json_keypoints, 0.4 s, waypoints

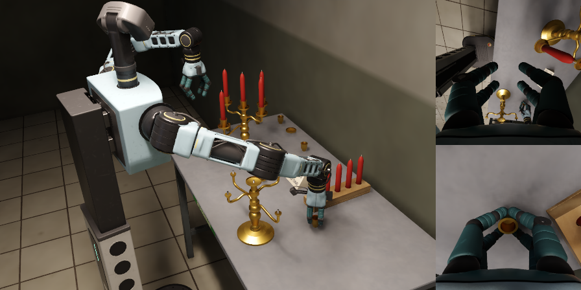R 543 -312 790, 0 0 -100, 71 71 0, 0, tips 19 -8 131, 19 7 131, -19 10 131, -19 -12 131. L 382 217 1140, 0 0 -100, 100 2 0, 32, tips 18 24 131, 19 -24 131, -19 -24 131, -19 24 131. Base. Camera -322 -1250 1828, 41 77 -50, 86 -50 -7
{"right": {"points": [543.0, -311.7, 910.5, 536.1, -318.8, 790.5, 550.2, -304.6, 790.5], "thumb": [18.7, -8.4, 131.1], "index": [18.6, 7.4, 131.1], "middle": [-18.6, 10.0, 130.9], "ring": [-18.6, -12.1, 130.8]}, "left": {"points": [382.1, 217.4, 1259.8, 407.7, 217.8, 1139.8, 355.8, 216.9, 1139.9], "thumb": [18.3, 23.9, 131.2], "index": [18.6, -24.3, 131.2], "middle": [-18.6, -24.1, 131.0], "ring": [-18.6, 24.2, 131.2]}, "base": [0.0, 0.0, 0.000]}

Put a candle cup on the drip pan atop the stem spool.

{"right": {"points": [542.9, -311.3, 938.9, 536.4, -318.9, 818.9, 549.4, -303.7, 818.9], "thumb": [18.9, 2.6, 126.4], "index": [18.6, -5.4, 124.5], "middle": [-18.6, -4.5, 124.3], "ring": [-18.6, 3.6, 124.2]}, "left": {"points": [381.9, 217.4, 1259.9, 407.6, 217.7, 1139.9, 355.6, 216.8, 1140.0], "thumb": [18.5, 24.4, 130.9], "index": [18.6, -24.5, 131.5], "middle": [-18.6, -24.8, 131.1], "ring": [-18.6, 24.5, 130.8]}, "base": [0.2, 0.1, 0.000]}
